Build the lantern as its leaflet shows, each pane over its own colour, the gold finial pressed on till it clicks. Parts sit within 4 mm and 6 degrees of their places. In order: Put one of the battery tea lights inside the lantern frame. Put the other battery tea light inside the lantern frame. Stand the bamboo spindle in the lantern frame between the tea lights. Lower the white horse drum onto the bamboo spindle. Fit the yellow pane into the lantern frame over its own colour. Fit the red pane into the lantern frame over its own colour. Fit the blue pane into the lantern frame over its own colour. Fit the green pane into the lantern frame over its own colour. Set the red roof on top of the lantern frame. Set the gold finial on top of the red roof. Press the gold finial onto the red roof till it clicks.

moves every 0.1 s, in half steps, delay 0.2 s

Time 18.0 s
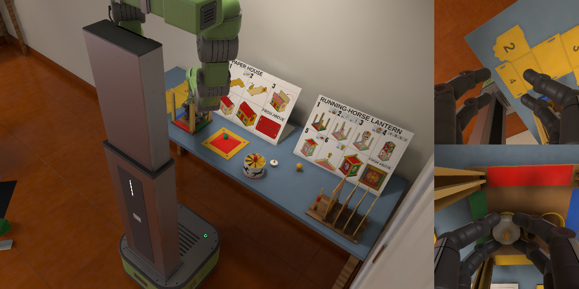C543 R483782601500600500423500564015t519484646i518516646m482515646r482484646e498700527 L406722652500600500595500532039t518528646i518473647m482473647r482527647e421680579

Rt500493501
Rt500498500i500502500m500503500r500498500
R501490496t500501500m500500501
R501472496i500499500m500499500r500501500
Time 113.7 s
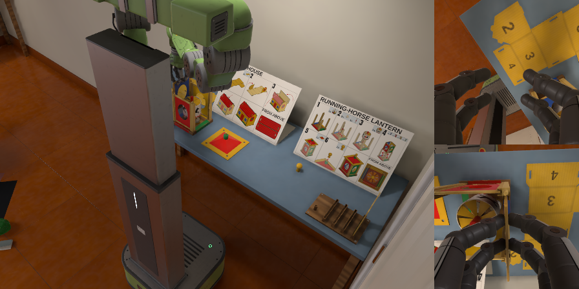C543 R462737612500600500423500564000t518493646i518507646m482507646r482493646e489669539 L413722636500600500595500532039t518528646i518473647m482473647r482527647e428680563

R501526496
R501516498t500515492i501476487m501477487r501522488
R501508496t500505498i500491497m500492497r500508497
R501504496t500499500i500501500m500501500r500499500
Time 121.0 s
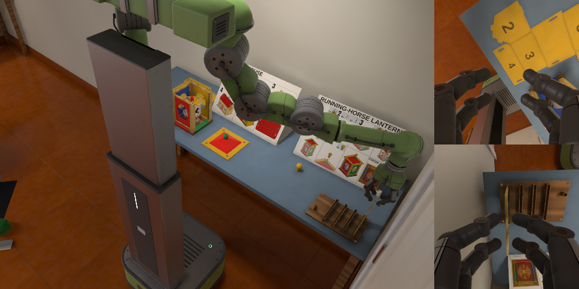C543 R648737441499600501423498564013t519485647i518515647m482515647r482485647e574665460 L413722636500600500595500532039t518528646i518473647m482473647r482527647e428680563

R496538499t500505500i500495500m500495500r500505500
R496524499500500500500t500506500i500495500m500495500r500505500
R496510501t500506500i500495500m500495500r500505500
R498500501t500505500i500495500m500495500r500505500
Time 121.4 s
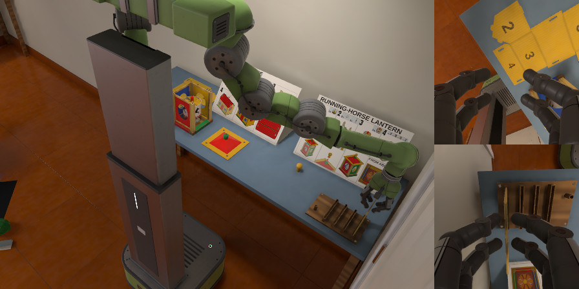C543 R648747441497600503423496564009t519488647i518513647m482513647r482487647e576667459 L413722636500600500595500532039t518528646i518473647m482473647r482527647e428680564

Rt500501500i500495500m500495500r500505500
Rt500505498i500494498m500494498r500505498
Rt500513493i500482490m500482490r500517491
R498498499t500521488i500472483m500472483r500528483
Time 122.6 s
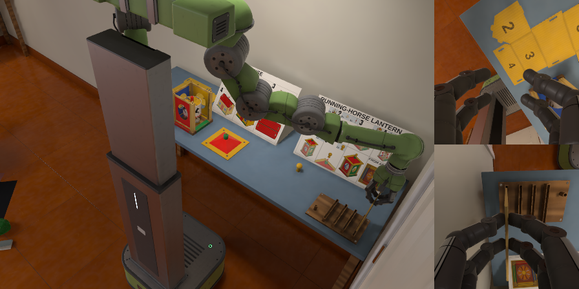C543 R648736441498600502423497564000t519494646i518507646m482507646r482493646e575663459 L413722636500600500595500532039t518528646i518473647m482473647r482527647e428680563

hold
hold
hold
hold
R496496499
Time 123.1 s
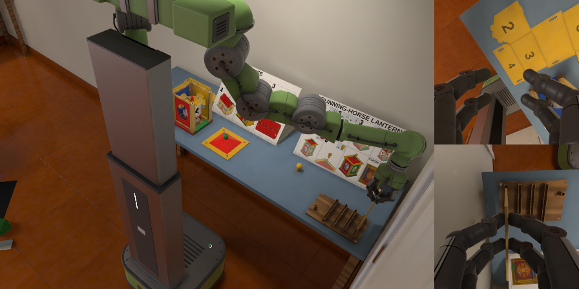C543 R648735441497600502423496564000t519494646i518507646m482507646r482493646e575662459 L413722636500600500595500532039t518528646i518473647m482473647r482527647e428680563

hold
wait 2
R486494512
R473488529
R457484552
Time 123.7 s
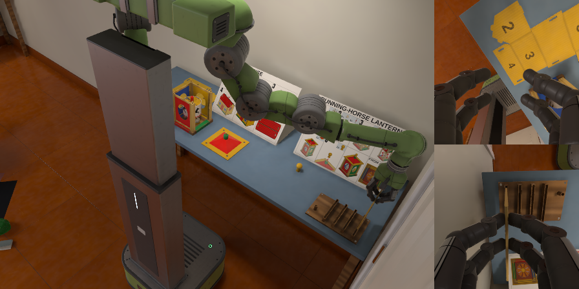C543 R647734441497600502423497564000t519494646i518507646m482507646r482493646e574663460 L413722636500600500595500532039t518528646i518473647m482473647r482527647e428680563

R447478568
R441476580
R440476584
R441478587
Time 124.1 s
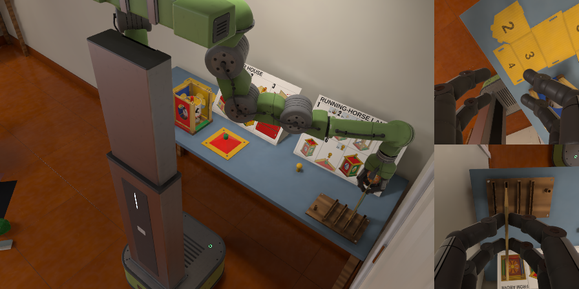C543 R640732451498600502423497564000t519494646i518507646m482507646r482493646e565668466 L413722636500600500595500532039t518528646i518473647m482473647r482527647e428680563

R445478588
R448478591
R448480591500500500500
R450480592
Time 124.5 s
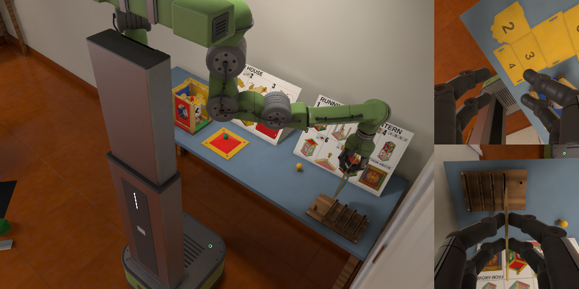C543 R627726470498600502423498564000t519494646i518507646m482507646r482493646e552671474 L413722636500600500595500532039t518528646i518473647m482473647r482527647e428680563

R451480594
R453482595
R455484595
R456484593
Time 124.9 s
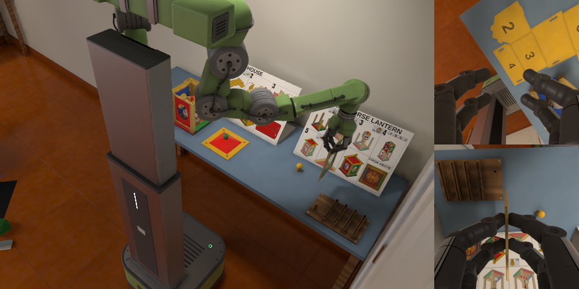C543 R617722491499600501423499564000t519494646i518507646m482507646r482493646e542672481 L413722636500600500595500532039t518528646i518473647m482473647r482527647e428680563

R456482593
R454484593
R452484592
R448486591
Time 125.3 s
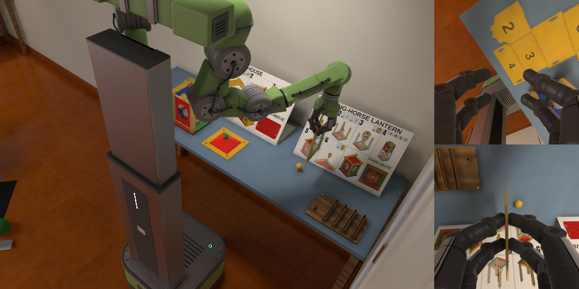C543 R605718515499600501423498564000t519494646i518507646m482507646r482493646e536673487 L413722636500600500595500532039t518528646i518473647m482473647r482527647e428680563

R447486588
R441486585
R438486582
R433486578
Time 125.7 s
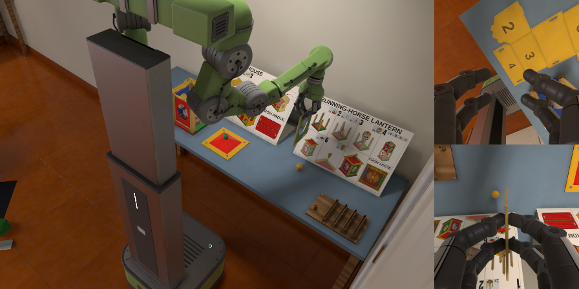C543 R596715533499600501423498564000t519494646i518507646m482507646r482493646e534673492 L413722636500600500595500532039t518528646i518473647m482473647r482527647e428680563

R430486575
R427488570500500500500
R422488567
R417488561
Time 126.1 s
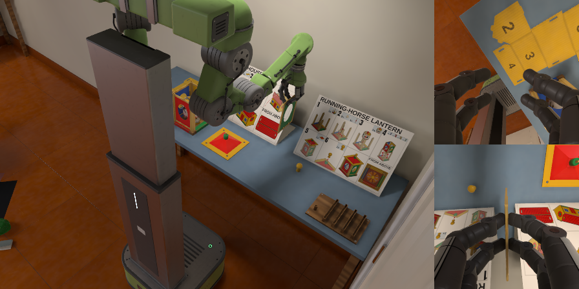C543 R581712551499600501423498564000t519494646i518507646m482507646r482493646e530673497 L413722636500600500595500532039t518528646i518473647m482473647r482527647e428680563

R416486557
R414486552e478492518
R411486549e478490518
R408486544
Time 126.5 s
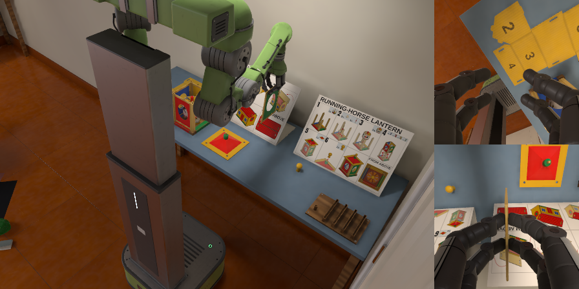C543 R563710565500600500423499564000t519494646i518507646m482507646r482493646e526672502 L413722636500600500595500532039t518528646i518473647m482473647r482527647e428680563

R405484541
R404484536
R402484529
R401482525
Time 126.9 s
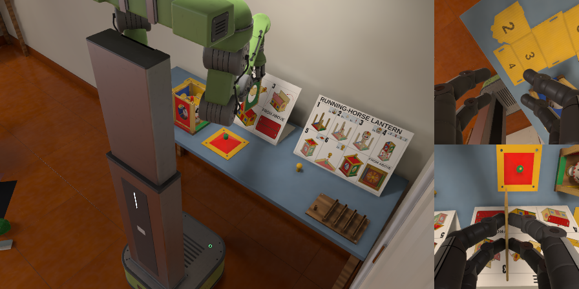C543 R540706577500600501423499564000t519494646i518507646m482507646r482493646e519670507 L413722636500600500595500532039t518528646i518473647m482473647r482527647e428680563

R401480525500498500500
R401480523
R400480520
R400478520
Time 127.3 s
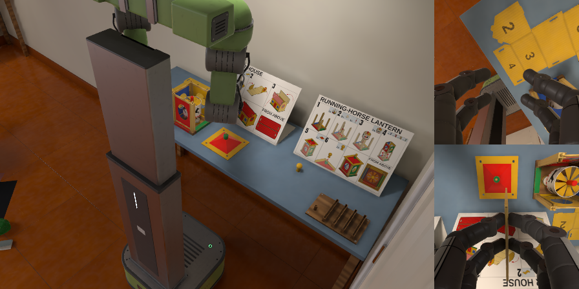C543 R517703584500600500423500563000t519494646i518507646m482507646r482493646e512668512 L413722636500600500595500532039t518528646i518473647m482473647r482527647e428680563

R403476519t500521488i500469480
R413480518
R428488516e473478521
R455502510e482488511
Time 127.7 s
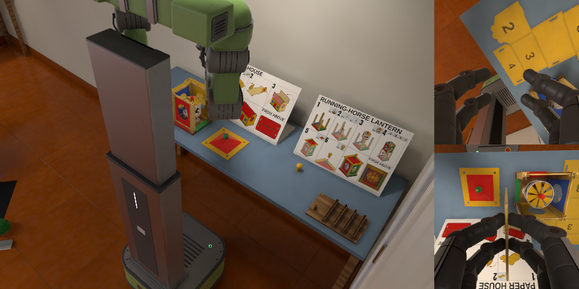C543 R498699588500600500422500563000t519494646i518507646m482507646r482493646e506664516 L413722636500600500595500532039t518528646i518473647m482473647r482527647e428680563

R480512503502500501500
R494510498
hold
hold
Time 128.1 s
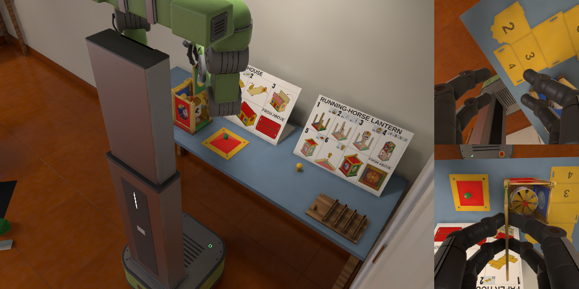C543 R487699591500600500423500563000t519494646i518507646m482507646r482493646e502662520 L413722636500600500595500532039t518528646i518473647m482473647r482527647e428680563

R501500496
R501502496
R501512496
R504520495e502504494
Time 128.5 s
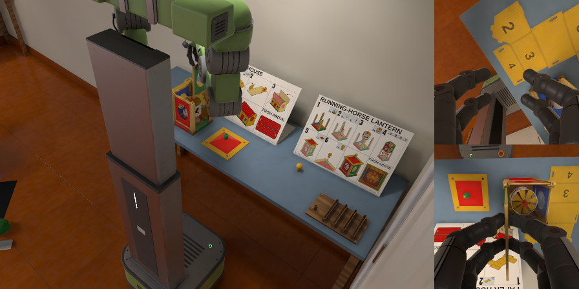C543 R487699591500600501422500563000t519494646i518507646m482507646r482493646e502663519 L413722636500600500595500532039t518528646i518473647m482473647r482527647e428680563

R504522495e502502494
R504520495e501506496
R501518496e501506498
R501514496
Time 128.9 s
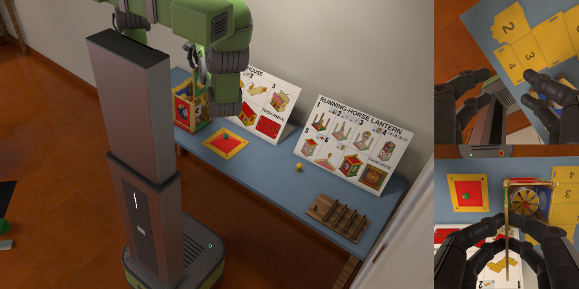C543 R487703591500600500423500563000t519494646i518507646m482507646r482493646e503664518 L413722636500600500595500532039t518528646i518473647m482473647r482527647e428680563

R499508496
R501500498500500500500
R501498498
hold
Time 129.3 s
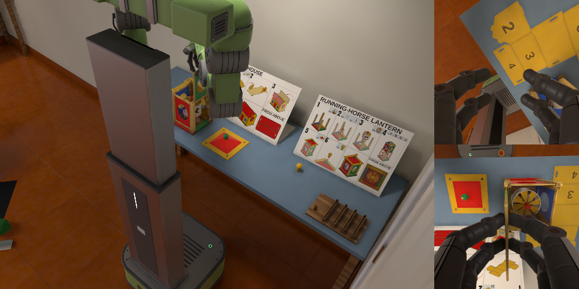C543 R487707591500600500422500563000t519494646i518507646m482507646r482493646e503665518 L413722636500600500595500532039t518528646i518473647m482473647r482527647e428680563

hold
hold
R502498494
R504500493
hold
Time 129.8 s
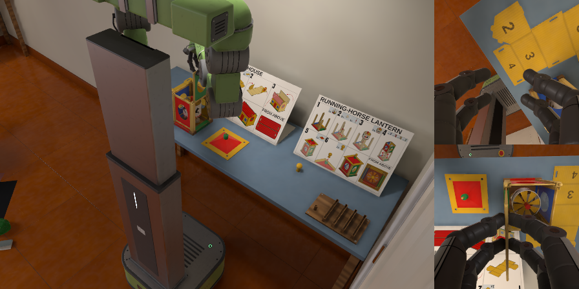C543 R487706591500600500422500563000t519494646i518507646m482507646r482493646e503665518 L413722636500600500595500532039t518528646i518473647m482473647r482527647e428680563

hold
hold
R498512499
R498530499
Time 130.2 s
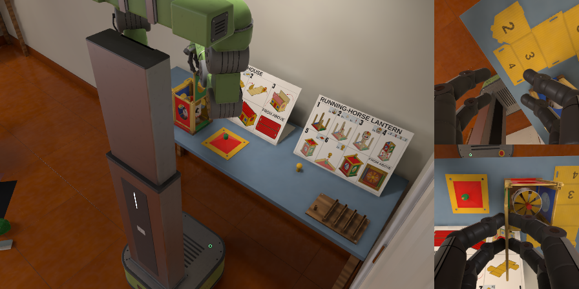C543 R488707590500600500422500563000t519494646i518507646m482507646r482493646e503665517 L413722636500600500595500532039t518528646i518473647m482473647r482527647e428680563

R499550498
R499568498
R499586498
R501596496
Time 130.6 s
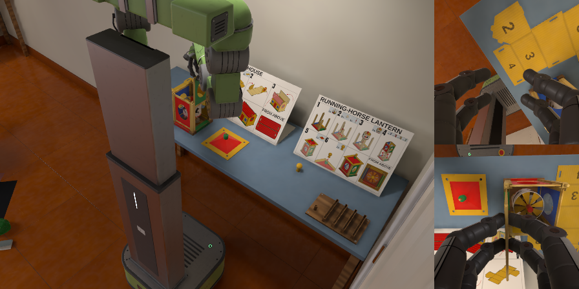C543 R487718591500600500422500563000t519494646i518507646m482507646r482493646e503672517 L413722636500600500595500532039t518528646i518473647m482473647r482527647e428680563

R501596496e503540490
R501590496
R501570496
R501546496
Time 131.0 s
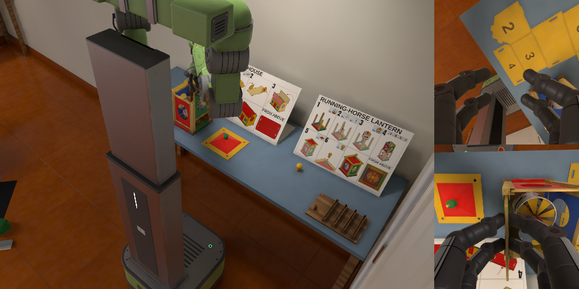C543 R488739591500600500422500563000t519494646i518507646m482507646r482493646e503681515 L413722636500600500595500532039t518528646i518473647m482473647r482527647e428680563

R501528496
R501518496t500516492i500476486m500477487r500523487
R501510498t500505497i500491496m500492496r500508496
R499504498t500499500i500501500m500501500r500499500
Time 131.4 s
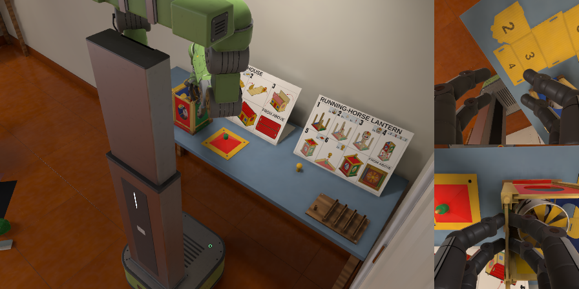C543 R488746591500600500423500563000t519494646i518507646m482507646r482493646e503684515 L413722636500600500595500532039t518528646i518473647m482473647r482527647e428680563

Rt500499500i500501500m500501500r500499500
R501500496t500499500i500502500m500501500r500499500
Rt500498500i500502500m500502500r500498500
Rt500495500i500505500m500506500r500495500
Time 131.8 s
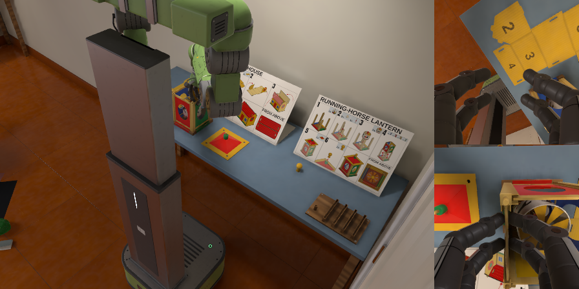C543 R487747591500600500422500563002t519491647i518509647m482509647r482491647e503685515 L413722636500600500595500532039t518528646i518473647m482473647r482527647e428680563

Rt500494500i500505500r500494500
R501498498t500496500r500496500
R501496498
R501482498
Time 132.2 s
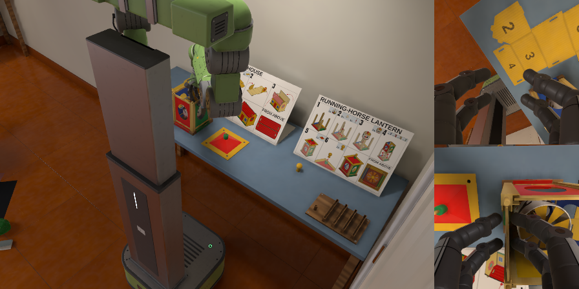C543 R488747591500600500422500563013t519485647i518514647m482514647r482486647e503685515 L413722636500600500595500532039t518528646i518473647m482473647r482527647e428680563

R501466496t500498500i500502500m500502500r500498500
R504458493500494500500t500492500i500508500m500507500r500492500
R512456489500488500500t500490500i500510500m500510500r500489500
R527470481500476500500r500491500
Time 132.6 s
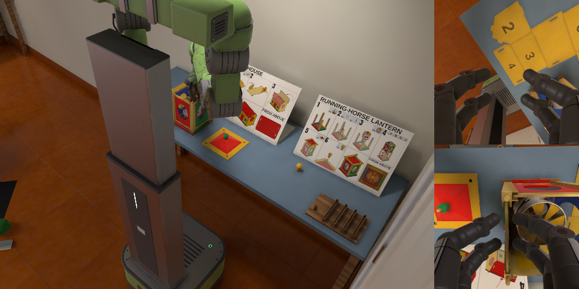C543 R488742591500600500422500563015t519484647i518516647m482516647r482484647e503684515 L413722636500600500595500532039t518528646i518473647m482473647r482527647e428680563

R541490473500464500500i500505500
R553510463498452499500
R558522459498446499500
R561528457500442500500
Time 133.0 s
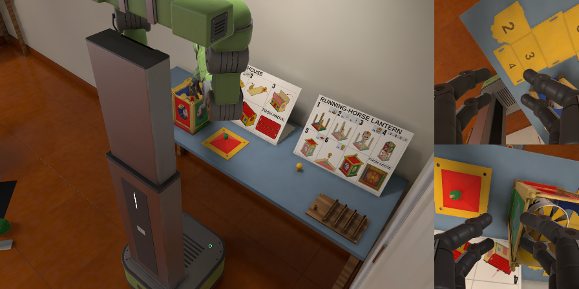C543 R496739585500600500408500539034t519475647i518525647m482525647r482475647e507683509 L413722636500600500595500532039t518528646i518473647m482473647r482527647e428680563

R563530458501442498500
R563536458501442498500
R561546457499442498500e513504462
R553558463499450498500
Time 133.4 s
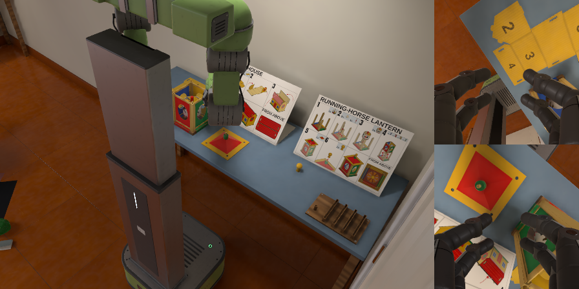C543 R510746576500600500400500496034t519475647i518525647m482525647r482474647e511685499 L413722636500600500595500532039t518528646i518473647m482473647r482527647e428680563

R542566471500462500500
R527560481500476500500
R511544491501490498500
R503522497
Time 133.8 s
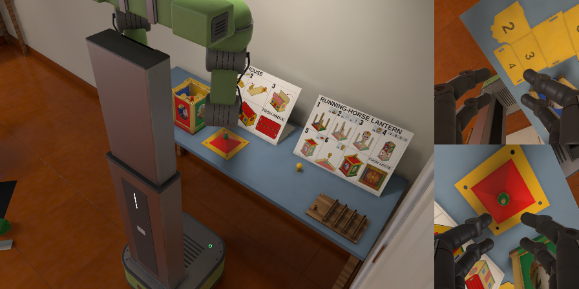C543 R519759570500600499406499467034t519475647i518525647m482525647r482474647e513688494 L413722636500600500595500532039t518528646i518473647m482473647r482527647e428680563

hold
hold
R499512496
R499528498
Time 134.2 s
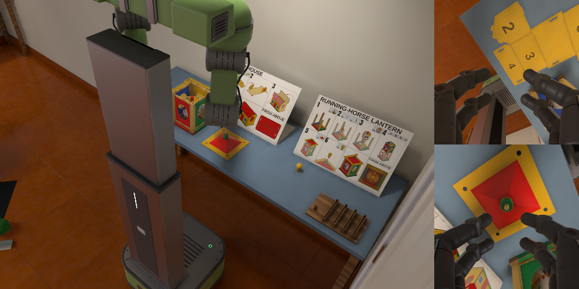C543 R520762570500600500406500466034t519475647i518525647m482525647r482474647e513689494 L413722636500600500595500532039t518528646i518473647m482473647r482527647e428680563

R501544498502498501500
R501554498
R501552498
R501544498
